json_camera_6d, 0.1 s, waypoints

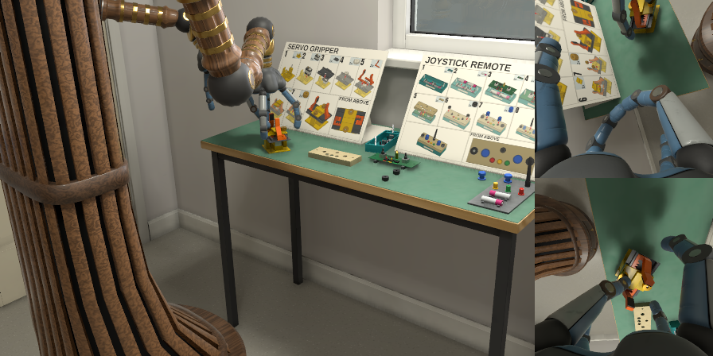R -5 -165 1888, 6 93 37, 100 -3 -6, 70, tips 0 5 176, 95 1 179, 0 95 179, -94 0 179. L -101 -310 2089, 61 79 6, -38 36 -85, 0, tips 0 8 162, 131 0 169, 0 -8 162, -131 0 169. Base. Camera 629, -6 -93 -37
{"right": {"position": [-0.005, -0.165, 1.888], "rotation": [0.047, -0.370, 0.928, 0.997, -0.034, -0.064], "gripper": 0.070, "thumb": [0.000, 0.005, 0.176], "index": [0.095, 0.001, 0.179], "middle": [0.000, 0.095, 0.179], "ring": [-0.094, 0.000, 0.179]}, "left": {"position": [-0.101, -0.310, 2.089], "rotation": [0.692, -0.499, -0.522, -0.379, 0.364, -0.851], "gripper": 0.000, "thumb": [0.000, 0.008, 0.162], "index": [0.131, 0.000, 0.169], "middle": [0.000, -0.008, 0.162], "ring": [-0.131, 0.000, 0.169]}, "base": [0.000, 0.000, 0.000]}

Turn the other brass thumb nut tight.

{"right": {"position": [-0.004, -0.159, 1.889], "rotation": [0.614, -0.322, 0.721, 0.788, 0.186, -0.587], "gripper": 0.075, "thumb": [0.000, 0.000, 0.179], "index": [0.095, 0.001, 0.179], "middle": [0.000, 0.094, 0.179], "ring": [-0.095, 0.000, 0.178]}, "left": {"position": [-0.101, -0.310, 2.089], "rotation": [0.689, -0.498, -0.526, -0.385, 0.364, -0.848], "gripper": 0.000, "thumb": [0.000, 0.007, 0.161], "index": [0.131, 0.000, 0.168], "middle": [0.000, -0.006, 0.161], "ring": [-0.131, 0.000, 0.169]}, "base": [0.000, 0.000, 0.000]}
